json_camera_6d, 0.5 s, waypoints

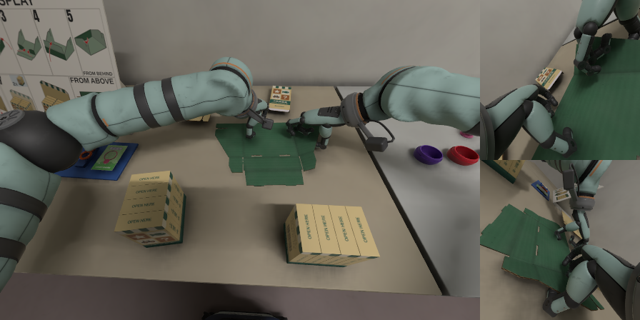R 156 -47 434, -11 55 83, -85 -48 21, 30, tips 13 10 91, 13 68 91, 6 37 63. L 49 -85 477, 8 58 81, -47 74 -48, 30, tips 13 -10 91, 13 -69 91, 5 -37 62. Base. Head 3 29. Camera 329, -2 -61 -79
{"right": {"position": [0.156, -0.047, 0.434], "rotation": [-0.515, 0.684, -0.518, -0.850, -0.483, 0.208], "gripper": 0.030, "thumb": [0.013, 0.010, 0.091], "index": [0.013, 0.068, 0.091], "middle": [0.006, 0.037, 0.063]}, "left": {"position": [0.049, -0.085, 0.477], "rotation": [0.877, 0.347, -0.331, -0.473, 0.737, -0.482], "gripper": 0.030, "thumb": [0.013, -0.010, 0.091], "index": [0.013, -0.069, 0.091], "middle": [0.005, -0.037, 0.062]}, "base": [0.000, 0.000, 0.000], "head": [0.049, 0.498]}

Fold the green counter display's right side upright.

{"right": {"position": [0.123, -0.060, 0.409], "rotation": [-0.317, 0.756, -0.573, -0.935, -0.350, 0.054], "gripper": 0.029, "thumb": [0.013, 0.011, 0.091], "index": [0.013, 0.069, 0.091], "middle": [0.006, 0.037, 0.063]}, "left": {"position": [0.051, -0.079, 0.485], "rotation": [0.878, 0.344, -0.331, -0.471, 0.743, -0.476], "gripper": 0.034, "thumb": [0.019, -0.006, 0.091], "index": [0.013, -0.069, 0.091], "middle": [0.005, -0.037, 0.063]}, "base": [0.000, 0.000, 0.001], "head": [0.050, 0.498]}
